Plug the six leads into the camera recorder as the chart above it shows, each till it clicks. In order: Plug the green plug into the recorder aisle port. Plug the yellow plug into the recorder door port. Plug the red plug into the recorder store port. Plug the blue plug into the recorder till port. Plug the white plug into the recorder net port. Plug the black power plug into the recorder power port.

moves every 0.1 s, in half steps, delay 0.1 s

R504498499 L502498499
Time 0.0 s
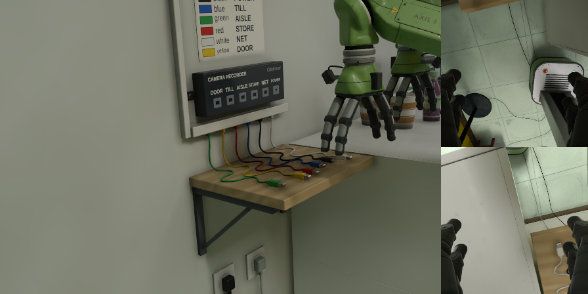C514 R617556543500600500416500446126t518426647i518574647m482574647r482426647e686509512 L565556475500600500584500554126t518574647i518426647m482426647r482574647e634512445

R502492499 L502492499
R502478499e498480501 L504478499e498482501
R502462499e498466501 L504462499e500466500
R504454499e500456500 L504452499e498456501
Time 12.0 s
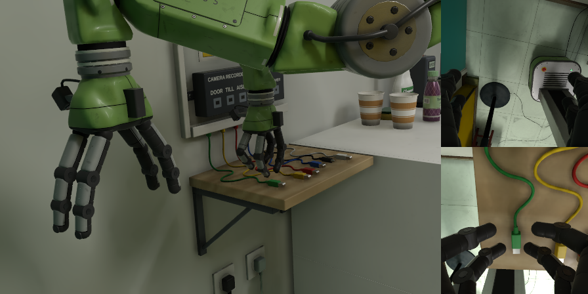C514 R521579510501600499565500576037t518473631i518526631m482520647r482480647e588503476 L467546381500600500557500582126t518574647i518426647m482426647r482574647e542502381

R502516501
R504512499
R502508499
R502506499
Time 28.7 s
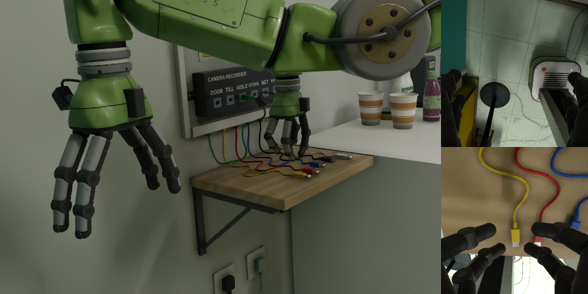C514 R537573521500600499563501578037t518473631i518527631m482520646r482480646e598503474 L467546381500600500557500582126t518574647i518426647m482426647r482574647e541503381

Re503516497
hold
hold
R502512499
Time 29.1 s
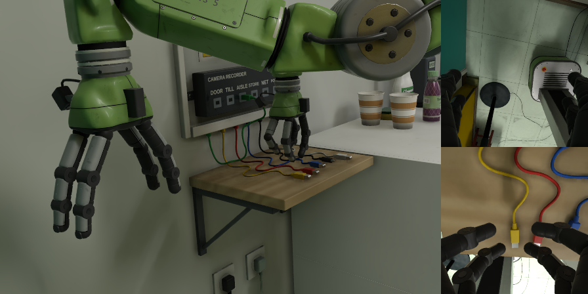C514 R537573521500600499563500578037t518473631i518527631m482520646r482480646e598506474 L467546381500600500557500582126t518574647i518426647m482426647r482574647e541503381

R501528498
R501536498
R500534500
R500530500
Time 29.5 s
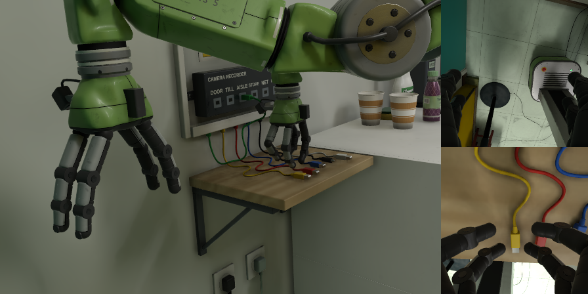C514 R537578521500600499563500578037t518473631i518527631m482520646r482480646e598507475 L467546381500600500557500582126t518574647i518426647m482426647r482574647e541503381

R502524499
R502514501
R504508501
R504506501
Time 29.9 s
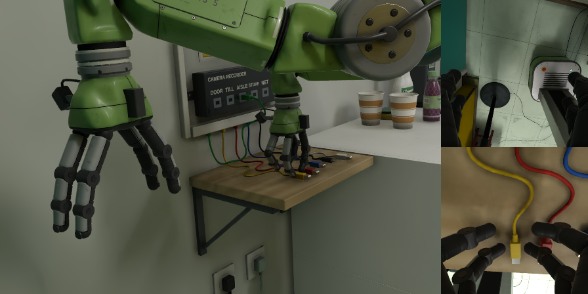C514 R537583521500600499563500578037t518473631i518527631m482520646r482480646e597509475 L467546381500600500557500582126t518574647i518426647m482426647r482574647e541503381

hold
R499500498
R499500496
R499500496
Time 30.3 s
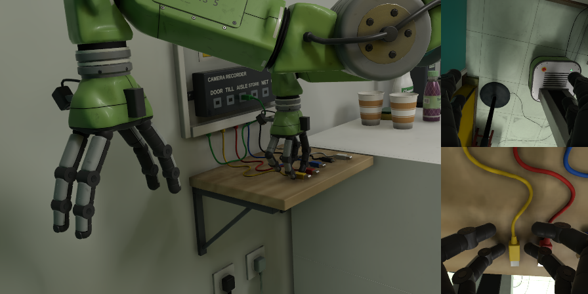C514 R537584521500600499563500578037t518473631i518527631m482520646r482480646e598510475 L467546381500600500557500582126t518574647i518426647m482426647r482574647e541503381

hold
hold
hold
Rm500486497r500515497
Rm500482493r500518493
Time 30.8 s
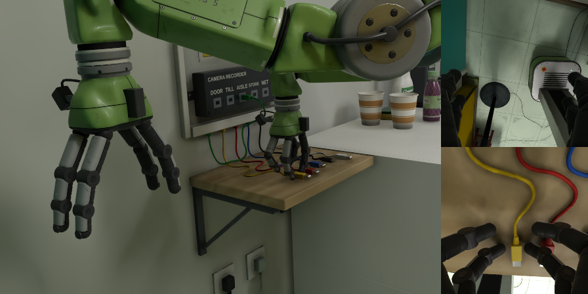C514 R537584521500600499563500577037t518473631i518527631m482520646r482480646e597510475 L467546381500600500557500582126t518574647i518426647m482426647r482574647e541503381

Rm500482492r500518492
Rm500482492r500518492
Rm500482492r500518492
hold
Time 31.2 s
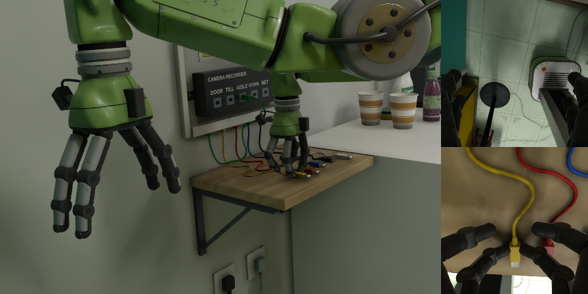C514 R537584521500600499563500578038t518473631i518527631m482513644r482487644e597510475 L467546381500600500557500582126t518574647i518426647m482426647r482574647e541503381

hold
hold
hold
R503496497
R507492494
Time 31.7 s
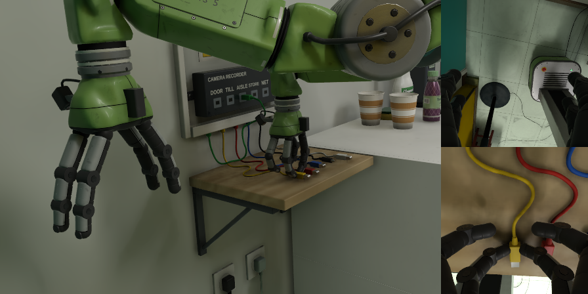C514 R537584521500600499563500578038t518473631i518527631m482513644r482487645e597510475 L467546381500600500557500582126t518574647i518426647m482426647r482574647e541503381

R510484491
R512476489500502500500
R511464485502510499500
R512456482500522500500
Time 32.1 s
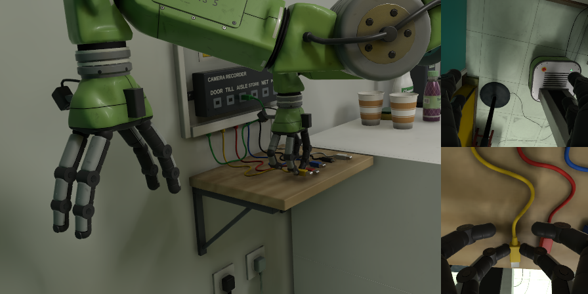C514 R538581519500600499564501577038t518473631i518527631m482513644r482487645e599509473 L467546381500600500557500582126t518574647i518426647m482426647r482574647e541503381

R508446483500542500500
R505438486500560500500
R499432488500580500500
R496432491500594500500
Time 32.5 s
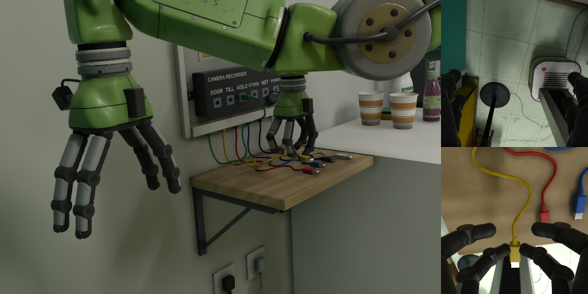C514 R539570516500600500582500557038t518473631i518527631m482513644r482487645e602507471 L467546381500600500557500582126t518574647i518426647m482426647r482574647e541503381

R490430492498604499500
R486432495498606499500
R481432499500608500500
R478434502500610500500
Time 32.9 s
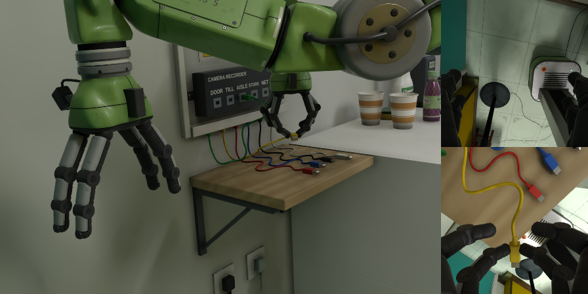C514 R537556514500600500599500489038t518473631i518527631m482513644r482487645e601504471 L467546381500600500557500582126t518574647i518426647m482426647r482574647e541503381

R472436505500610500500
R469440508498608499500
R464444512498608499500
R457448517500610500500e451472527
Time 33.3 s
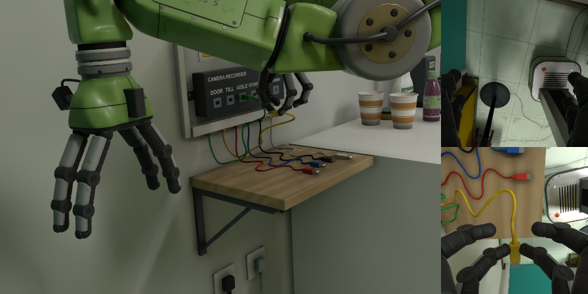C514 R532543515500600500562500422038t518473631i518527631m482513644r482487645e594501475 L467546381500600500557500582126t518574647i518426647m482426647r482574647e541503381

R451458525500610500500e448468530
R447472528500608500500e446464531
R448490532500602500500e446478533
R449502534501594502500e450496532 Le498500501
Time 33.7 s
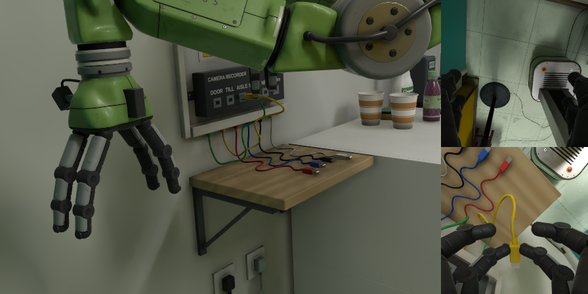C514 R521534520501600500489500401038t518473631i518527631m482513644r482487645e584495481 L467546381500600500557500582126t518574647i518426647m482426647r482574647e542502381

R457514534501580502500
R466518529501562502500
R477522524502540501500
R484518519502522501500
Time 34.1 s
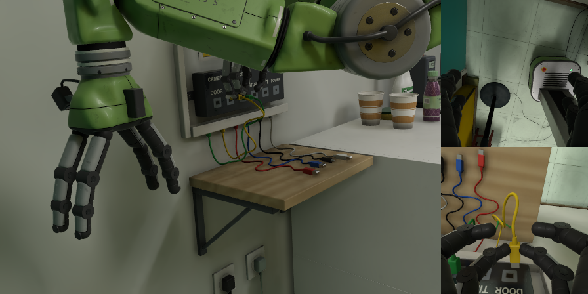C514 R511537527501600499436500423038t518473631i518527631m482513644r482487645e574495487 L467546381500600500557500582126t518574647i518426647m482426647r482574647e542502381

R490512511501510502500
R495506505
R499504502
hold
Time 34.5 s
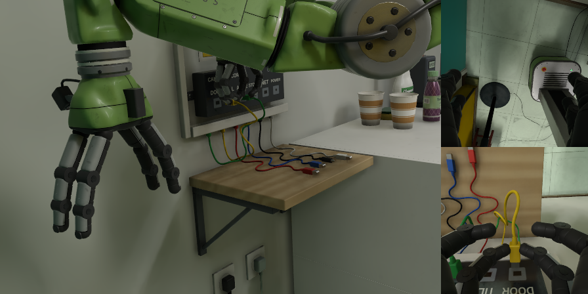C514 R509540530500600500428500430038t518473631i518527631m482513644r482487645e571497489 L467546381500600500557500582126t518574647i518426647m482426647r482574647e542502381

hold
hold
R497500505500498500500
R492500510500494500500
R492498510
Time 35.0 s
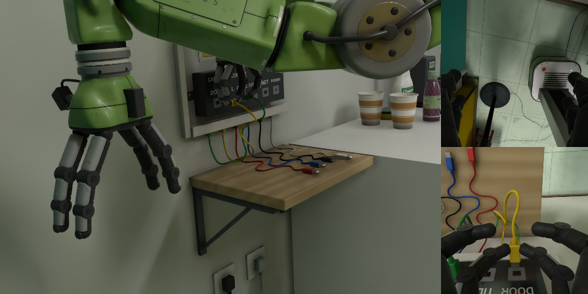C514 R508540530500600500429500430038t518473631i518527631m482513644r482487645e571497490 L467546381500600500557500582126t518574647i518426647m482426647r482574647e542502381

R494498508
R495498505
R497498505
R497498505
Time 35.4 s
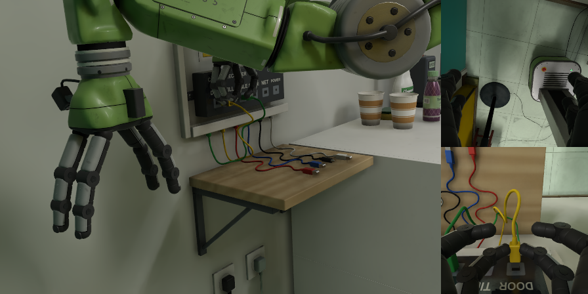C514 R506540532500600500430500428038t518473631i518527631m482513644r482487645e569496491 L467546381500600500557500582126t518574647i518426647m482426647r482574647e542502381

R495500505
R494498508
R494498510
R492498510
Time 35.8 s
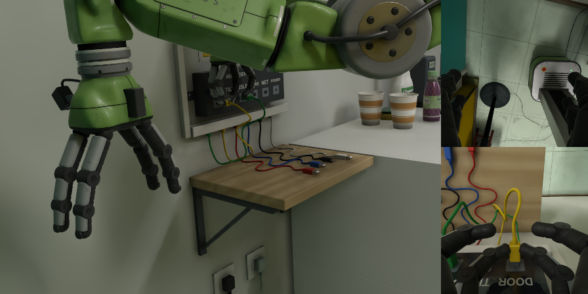C514 R505540533500600500430500428038t518473631i518527631m482513644r482487645e567495493 L467546381500600500557500582126t518574647i518426647m482426647r482574647e542502381

R489498513
R491500513
R493498512
R496500507
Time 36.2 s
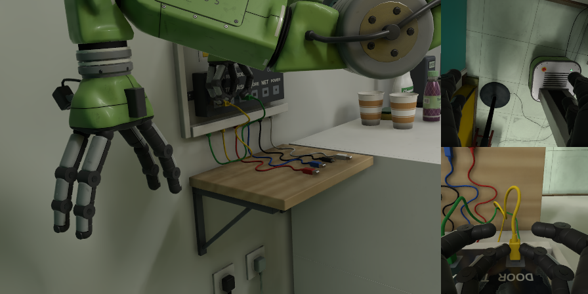C514 R503540535500600500430500428038t518473631i518527631m482513644r482487645e566494494 L467546381500600500557500582126t518574647i518426647m482426647r482574647e542502381

R497498505
R499498504
R501498502
R502498501
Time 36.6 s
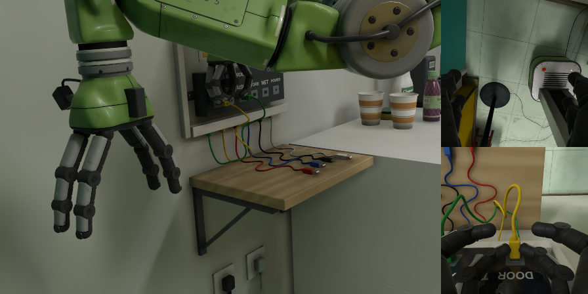C514 R503540535500600500430500428038t518473631i518527631m482513644r482487645e565494494 L467546381500600500557500582126t518574647i518426647m482426647r482574647e541502381

hold
hold
hold
Rm500510499r500490499
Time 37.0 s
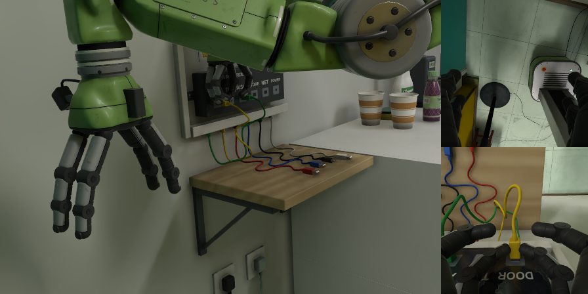C514 R503540535500600500430500428038t518473631i518527631m482513644r482487645e566494494 L467546381500600500557500582126t518574647i518426647m482426647r482574647e542502381

Rm500508498r500492498
Rm500508498r500492498
R502500499m500507501r500493501
Rm500502503r500498503
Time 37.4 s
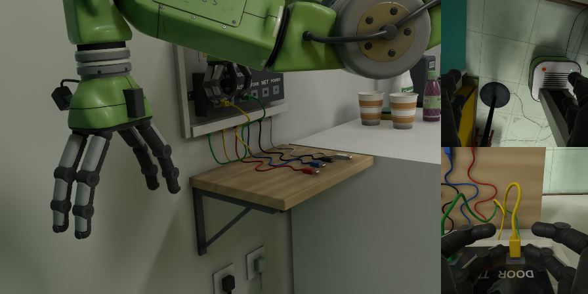C514 R503540535500600500430500428038t518473631i518527631m482520642r482480643e566494494 L467546382500600500557500582126t518574647i518426647m482426647r482574647e542502381

Rm500499503r500501503
Rm500497502r500503502
Rm500497501
hold
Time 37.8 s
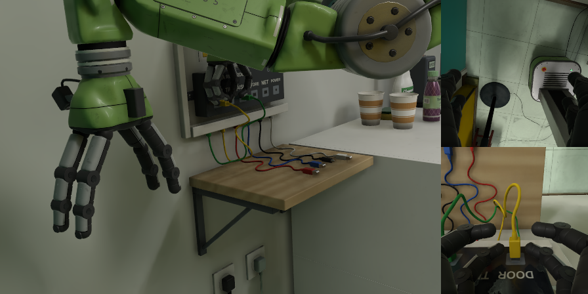C514 R503540535500600500430500428037t518473631i518527631m482521646r482480646e566495494 L467546381500600500557500582126t518574647i518426647m482426647r482574647e542502381

hold
hold
hold
R509500494
R513502488
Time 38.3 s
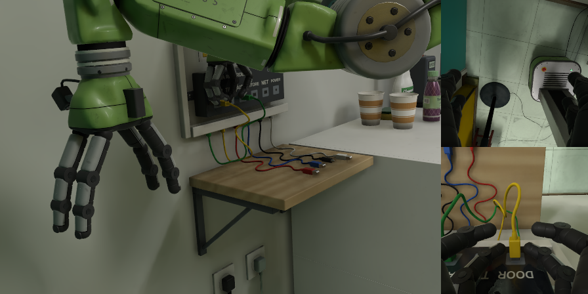C514 R503540535500600500430500428037t518473631i518527631m482520646r482480646e566494494 L467546381500600500557500582126t518574647i518426647m482426647r482574647e542502381

R519502485
R519504485
R515502488
R510502491
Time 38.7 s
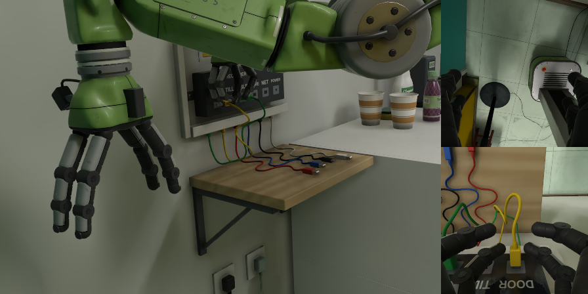C514 R505541533500600500430500428037t518473631i518527631m482520646r482480646e569497492 L467546381500600500557500582126t518574647i518426647m482426647r482574647e542502381

R507500496
hold
hold
hold
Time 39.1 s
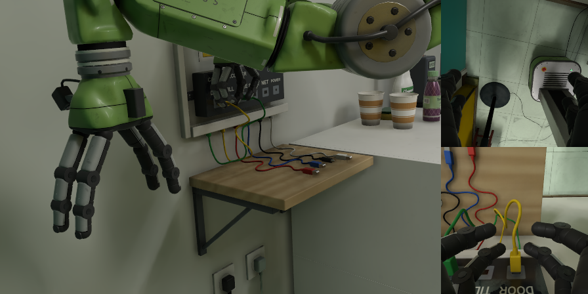C514 R507541532500600500430500428037t518473631i518527631m482520646r482480646e570497491 L467546381500600500557500582126t518574647i518426647m482426647r482574647e542502381

Rm500485496r500514497
Rm500482493r500518493
Rm500482492r500518492
Rm500483491r500517491
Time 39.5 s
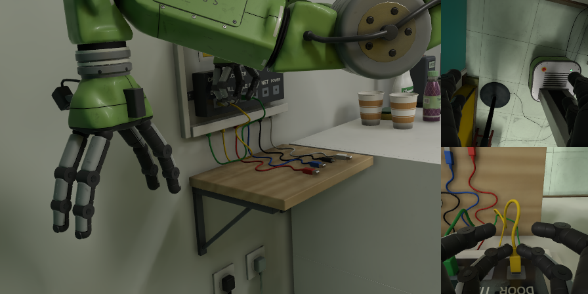C514 R507541532500600500430500428037t518473631i518527631m482509643r482491643e570497491 L467546381500600500557500582126t518574647i518426647m482426647r482574647e542502381

Rm500483491r500517491
hold
hold
hold
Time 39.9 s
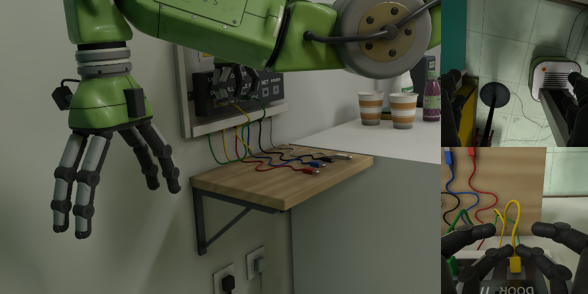C514 R507541532500600500430500428038t518473631i518527631m482508642r482491643e570497491 L467546381500600500557500582126t518574647i518426647m482426647r482574647e542502381

hold
R500498500
R497498503
R495498505
R494498510
R493498512
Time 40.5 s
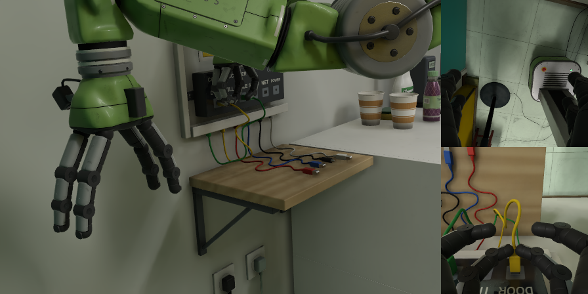C514 R506541532500600500430500428038t518473631i518527631m482508642r482491643e569497491 L467546381500600500557500582126t518574647i518426647m482426647r482574647e542502381

R491498513
R491496513 L499500502
R489496515
hold
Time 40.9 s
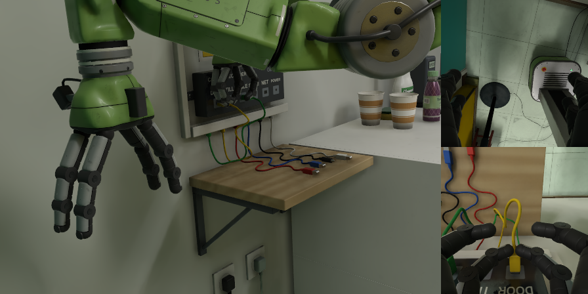C514 R506542532501600499430500428038t518473631i518527631m482508642r482491643e568497492 L467546381500600500557500582126t518574647i518426647m482426647r482574647e541502381

R493496512
R496496509
R500496506
hold
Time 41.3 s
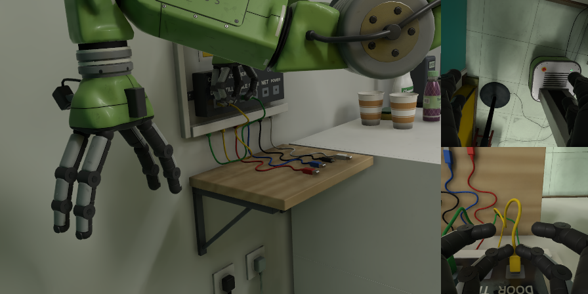C514 R506542532500600500430500428038t518473631i518527631m482508642r482491643e568497492 L467546381500600500557500582126t518574647i518426647m482426647r482574647e541502381

hold
hold
R499498504
R501498502
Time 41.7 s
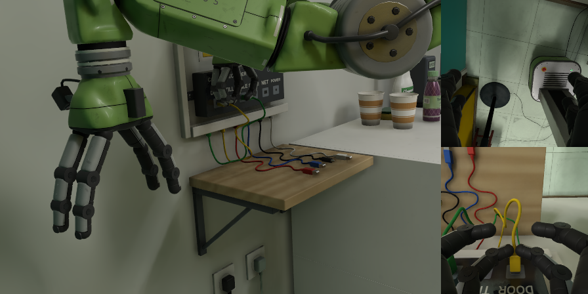C514 R506541532500600500430500428038t518473631i518527631m482508642r482491643e569497492 L467546381500600500557500582126t518574647i518426647m482426647r482574647e541502381

R499498504
R496498507
R493496512
R489496515
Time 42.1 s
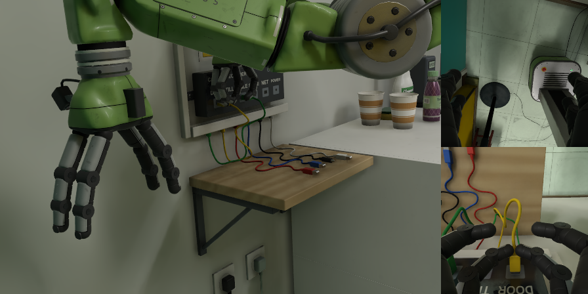C514 R506542532500600500430500428038t518473631i518527631m482508642r482491643e569497492 L467546381500600500557500582126t518574647i518426647m482426647r482574647e541502381

R488496518
R486498518
hold
R495498512
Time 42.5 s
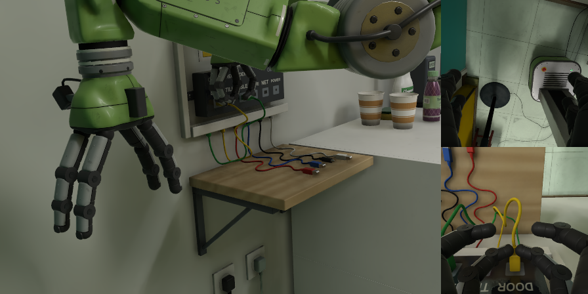C514 R505541533501600499430500428038t518473631i518527631m482508642r482491642e567496493 L467546381500600500557500582126t518574647i518426647m482426647r482574647e541502381

R500498506
R504500501
R504500501
hold
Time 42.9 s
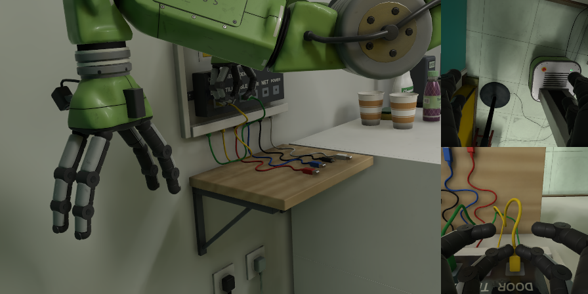C514 R505541532500600500430500428038t518473631i518527631m482508642r482491642e568497492 L467546381500600500557500582126t518574647i518426647m482426647r482574647e541502381

hold
hold
Rm500504500r500496500
Rm500509499r500491499
